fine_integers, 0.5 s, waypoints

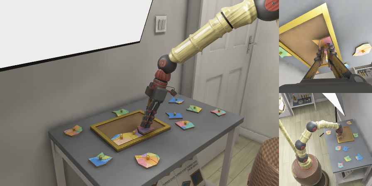R 644 189 56, 20 27 -94, -80 60 0, 10. Base. Camera 188 941 529, 51 -78 -35, -84 -55 1
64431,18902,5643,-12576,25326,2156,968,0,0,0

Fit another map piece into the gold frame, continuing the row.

64439,19306,4659,-12572,25320,2156,667,-16,-14,-1
